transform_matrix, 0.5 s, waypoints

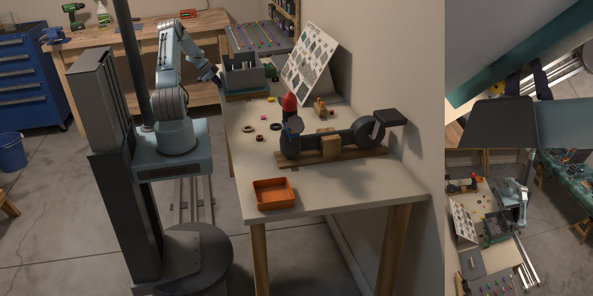R 271 582 837, 58 -24 -78, -39 -92 -1, 18. Base. Camera 214 -1201 1539, 1 85 -52, 99 -8 -11
matrix: 0.715 -0.392 0.578 0.271 -0.312 -0.920 -0.238 0.582 0.625 -0.010 -0.780 0.837; gripper: 0.018
base: 0.000 0.000 0.000

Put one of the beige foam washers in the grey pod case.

matrix: 0.583 -0.664 0.469 0.265 -0.521 -0.748 -0.411 0.553 0.624 -0.005 -0.782 0.837; gripper: 0.000
